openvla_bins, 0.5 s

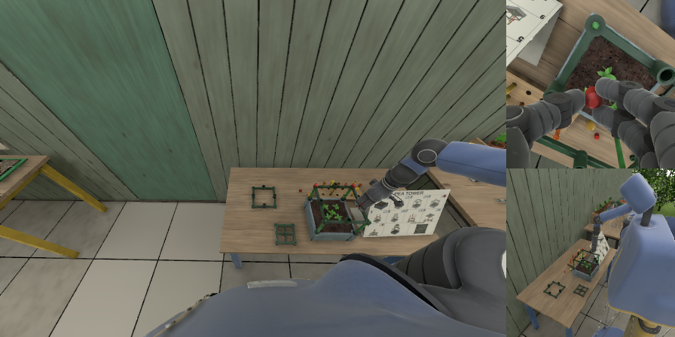R 528 170 809, -3 59 81, -88 37 -29, 7, tips 0 -16 176, 15 14 178, -15 13 178. Base. Camera 1036, -1 -65 -76

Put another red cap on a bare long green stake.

154 171 110 128 128 128 0 128 128 128 128 128 128 128 128 128 128 128 128
